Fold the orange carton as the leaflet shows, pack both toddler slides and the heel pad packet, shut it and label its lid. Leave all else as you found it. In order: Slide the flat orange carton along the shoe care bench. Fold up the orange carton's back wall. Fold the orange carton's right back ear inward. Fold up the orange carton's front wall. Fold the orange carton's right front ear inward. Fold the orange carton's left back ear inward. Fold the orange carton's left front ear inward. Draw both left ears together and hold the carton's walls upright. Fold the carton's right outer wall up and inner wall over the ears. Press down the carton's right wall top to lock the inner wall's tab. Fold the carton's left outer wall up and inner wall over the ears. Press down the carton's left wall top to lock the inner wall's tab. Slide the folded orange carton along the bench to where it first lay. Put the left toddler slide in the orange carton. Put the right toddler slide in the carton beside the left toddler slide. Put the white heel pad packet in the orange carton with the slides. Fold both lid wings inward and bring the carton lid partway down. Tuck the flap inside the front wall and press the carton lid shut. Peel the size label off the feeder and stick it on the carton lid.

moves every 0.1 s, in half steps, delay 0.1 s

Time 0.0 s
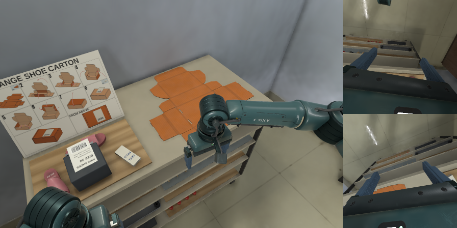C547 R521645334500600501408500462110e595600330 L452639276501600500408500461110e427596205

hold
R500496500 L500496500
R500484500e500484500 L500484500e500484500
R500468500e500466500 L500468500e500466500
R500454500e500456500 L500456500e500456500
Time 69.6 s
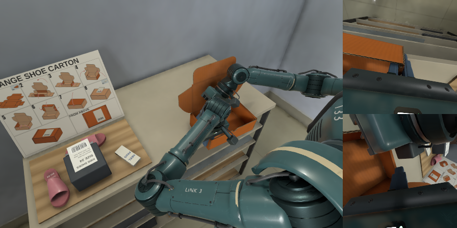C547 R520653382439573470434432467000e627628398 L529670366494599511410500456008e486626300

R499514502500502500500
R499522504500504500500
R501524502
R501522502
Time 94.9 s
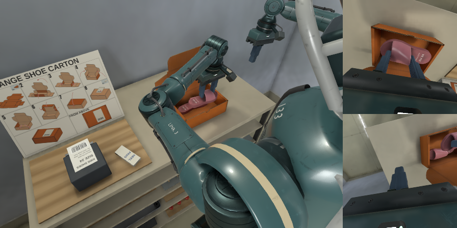C547 R580629441485598491414483451000e652587408 L531645409495600508413500450045e487604347

L498574499500502500500
L498568501
L498556501
L501542502e503512497
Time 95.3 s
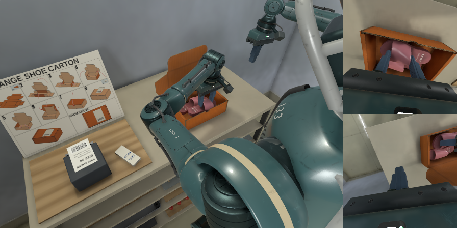C547 R580629441485598491414483452000e652587408 L531661409496600507413500451045e487611345

L497532505
L494526510
L498516507
L499506502500500500520
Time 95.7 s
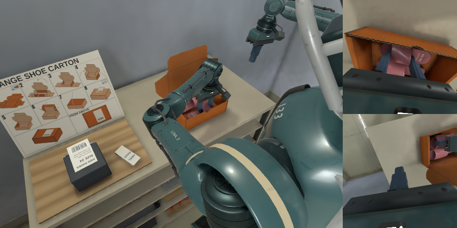C547 R580629441485598491414483452000e652587408 L530667410496600508413500451045e488612345

hold
L500502500
hold
hold
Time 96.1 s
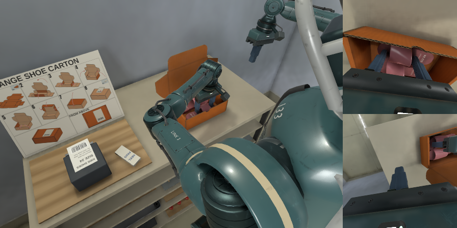C547 R580629441485598491414483452000e652587408 L530668411496600508413500451065e488612345

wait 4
L502500499
hold
hold
hold
L503458495
L504418491
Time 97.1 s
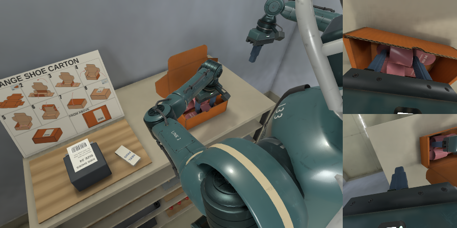C547 R580629441485598491414483452000e652587408 L531668410496600508413500451065e489612345

L497412490500498500500
L484432488501496502490
L459458478501494502500
L435476468501492502500e439488467
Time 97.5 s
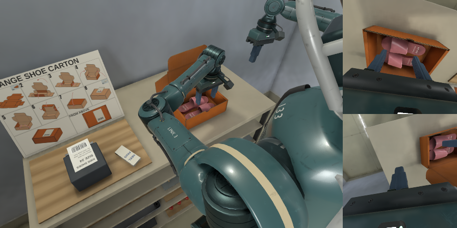C547 R581629441485598491414483452000e652587408 L529650407495600508414500449060e482605344

L420486457501490502500
L415488453502488501500
L415490453502486501500
L413490453501486502500
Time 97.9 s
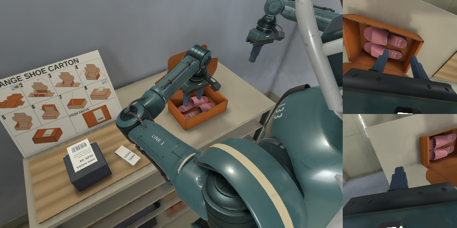C547 R580629441485598491414483452000e652587408 L514647399494599509417500444055e471605335

L410488452501488502500
L412488451501488502500
L416490448501488502500e447488427
L417492446501488502500
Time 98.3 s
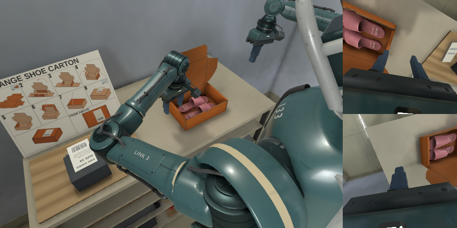C547 R580629441485598491414483452000e652587408 L492644387491599509424500435055e455604317

L420494441502488501500
L423498436502486501500
L426500435501486502500
L426502433501488502500
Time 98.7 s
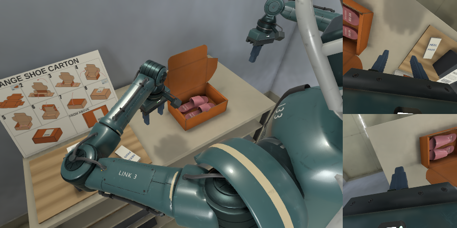C547 R580629441485598491414483452000e652587408 L475643373489599510431500427055e447602298

L424508436501488502500
L424512440501488504500
L431518452501490504500
L438520463501490502500
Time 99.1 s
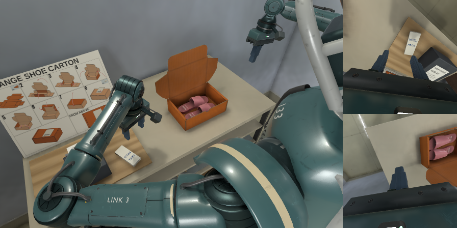C547 R580629441485598491414483452000e652587408 L461645360487599510437500422055e445601283

L464514481
L488506495500498500500
L500500500
hold
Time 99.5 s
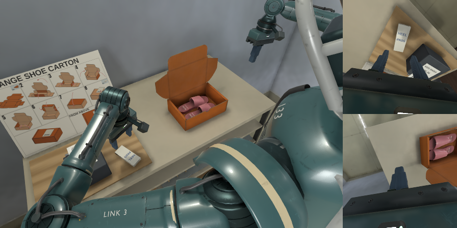C547 R580629441485598491414483452000e652587408 L452648355486599510441500419055e445600276

L500506500
L500538500e501506496
L499572498500500500497e503514497
L498578499e503516497
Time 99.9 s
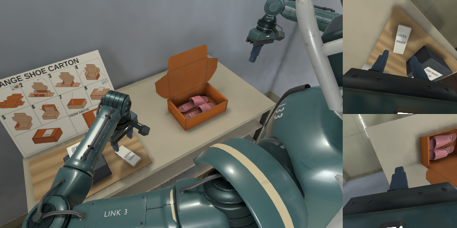C547 R580629441485598491414483452000e652587408 L452656355486599510441500419054e445601275

L498568501e504520501
L500560500500500500497
L500554500
L500534500500500500497
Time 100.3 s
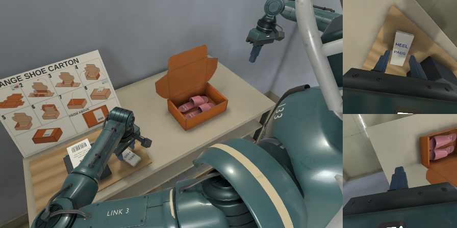C547 R580629441485598491414483452000e652587408 L452670355486599510441500419049e446606276

hold
L499502498500500500497
hold
L500502500500500500497
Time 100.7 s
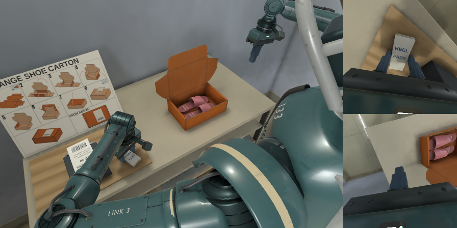C547 R580629441485598491414483452000e652587408 L452671355486599510441500419043e446606276

hold
L500502500500500500497
hold
hold
L502480501
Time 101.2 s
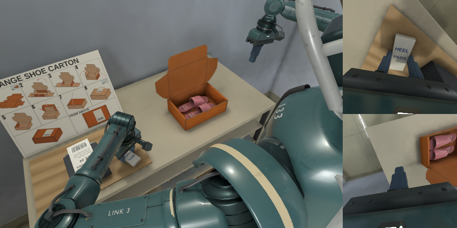C547 R580629441485598491414483452000e652587408 L452672355486599510441500419039e446607276

L507456502500500500497
L510430506
L517418510
L532422525500504500500
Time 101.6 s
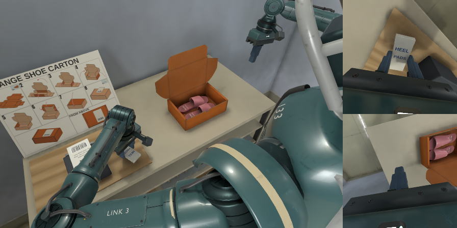C547 R580629441485598491414483452000e652587408 L454660356486599510441500419039e445603277

L549436543500510500500
L559454557500514500500e505496571
L567468563500516500500
L570474566500516500500
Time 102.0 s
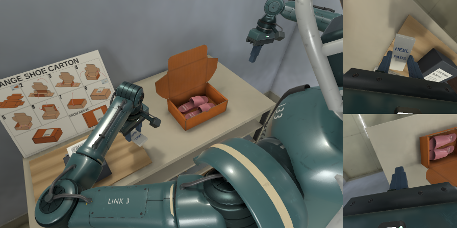C547 R580629441485598491414483452000e652587408 L463648364487598511436500423039e445602286

L570476566500516500500
L570482566500516500500
L572490566500516500500
L574502565501516498500
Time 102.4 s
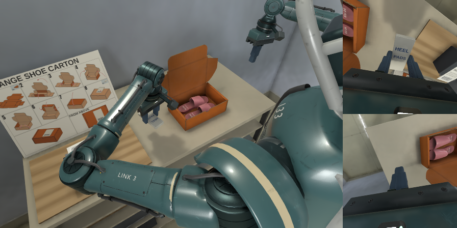C547 R580629441485598491414483451000e652587408 L480643381488598512426499433039e452604311

L574510565502514499500e540500572
L573518563500514500500
L573524561500514500500
L570528558502512499500
